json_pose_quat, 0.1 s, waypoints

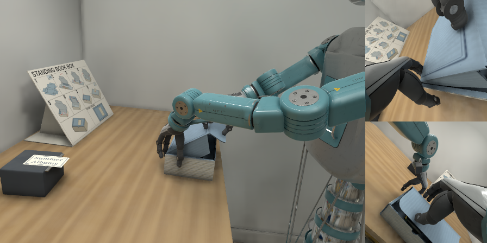R 483 30 153, 29 3 -96, 95 10 29, 49, tips 15 14 124, 21 78 125, 4 78 125. L 613 80 55, -5 7 -100, -61 79 9, 73, tips 15 -3 124, 21 -91 125, 4 -91 126. Base. Camera 556 850 439, 4 -95 -32, -99 -7 8
{"right": {"position": [0.483, 0.030, 0.153], "rotation": [0.098, 0.662, 0.734, 0.111], "gripper": 0.049, "thumb": [0.015, 0.014, 0.124], "index": [0.021, 0.078, 0.125], "middle": [0.004, 0.078, 0.125]}, "left": {"position": [0.613, 0.080, 0.055], "rotation": [0.015, 0.324, -0.945, -0.042], "gripper": 0.073, "thumb": [0.015, -0.003, 0.124], "index": [0.021, -0.091, 0.125], "middle": [0.004, -0.091, 0.126]}, "base": [0.000, 0.000, 0.000]}

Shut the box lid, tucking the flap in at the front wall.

{"right": {"position": [0.488, 0.029, 0.146], "rotation": [0.144, 0.654, 0.725, 0.162], "gripper": 0.046, "thumb": [0.016, 0.017, 0.125], "index": [0.021, 0.077, 0.125]}, "left": {"index": [0.021, -0.090, 0.125]}}
